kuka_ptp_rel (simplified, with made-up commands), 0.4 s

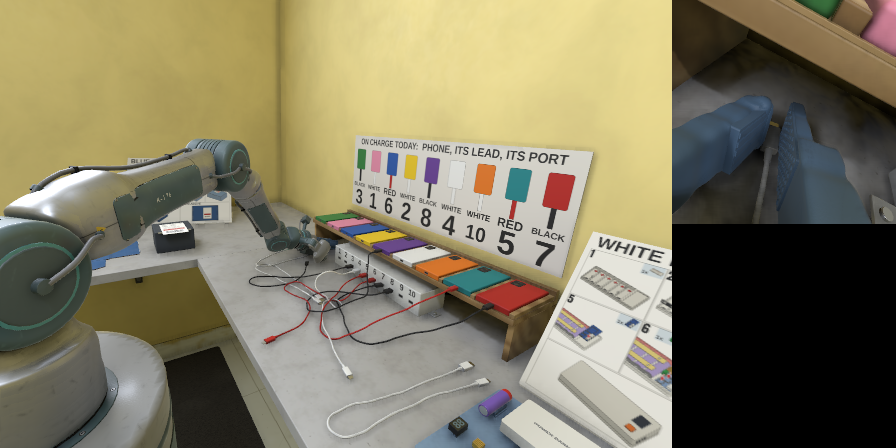R joints -64 74 62 -122 41 -46, 538 735 19, 84 45 -31, 51 -85 13, 10. Torso joints 143. Base. Camera 303 -360 426, 21 94 -28, 98 -20 4

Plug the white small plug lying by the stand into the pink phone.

PTP_REL {A1 0.04, A2 -1.55, A3 1.22, A4 0.04, A5 -0.23, A6 -0.02}
GRIP(9.6)
